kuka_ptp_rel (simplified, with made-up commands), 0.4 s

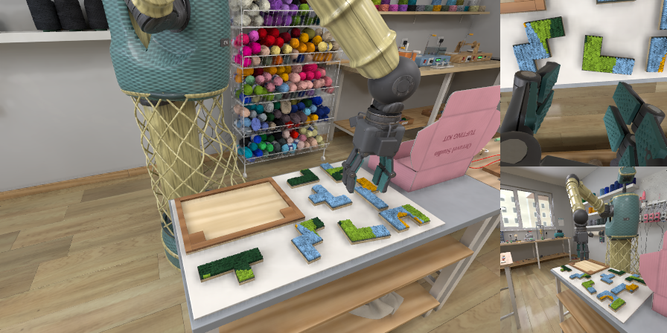R joints 120 33 20 90 127 44 -93, 797 -376 202, -1 0 -100, 89 45 0, 63. Torso joints 762. Camera 775 -936 537, -38 77 -51, 90 44 -1

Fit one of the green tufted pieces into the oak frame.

PTP_REL {A1 -5.37, A2 -7.61, A3 -4.24, A4 -5.88, A5 10.37, A6 -5.38, A7 31.82}
GRIP(53.4)
